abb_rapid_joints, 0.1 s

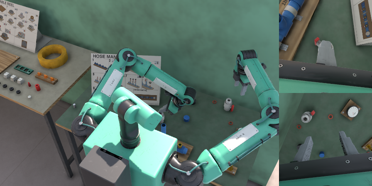R joints 113 35 -108 74 -71 91 -97, 701 -266 257, 1 0 -100, -73 -68 -1, 60. L joints 107 5 -121 94 -71 104 2, 503 85 105, -15 67 -73, 98 21 0, 0. Torso joints 546. Base. Camera -550 -434 1443, 59 37 -71, 49 -87 -5
T_ROB_R: MoveAbsJ [113.3,35.3,-108.3,73.8,-71.3,90.6,-97.2], vmax, fine, tool0;
T_ROB_R: g_MoveTo 59.5;
T_ROB_L: MoveAbsJ [107.2,4.8,-120.6,94.4,-71.0,103.7,2.4], vmax, fine, tool0;
T_ROB_L: g_MoveTo 0.0;
Set_torso [546.1];
Set_base [0.0,0.0,0.0];

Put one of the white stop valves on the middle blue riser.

T_ROB_R: MoveAbsJ [111.0,33.6,-108.4,72.1,-72.0,89.0,-97.2], vmax, fine, tool0;
T_ROB_R: g_MoveTo 72.5;
T_ROB_L: MoveAbsJ [108.5,7.3,-119.2,100.3,-77.6,99.4,-3.9], vmax, fine, tool0;
T_ROB_L: g_MoveTo 40.0;
Set_base [0.0,-0.1,0.0];
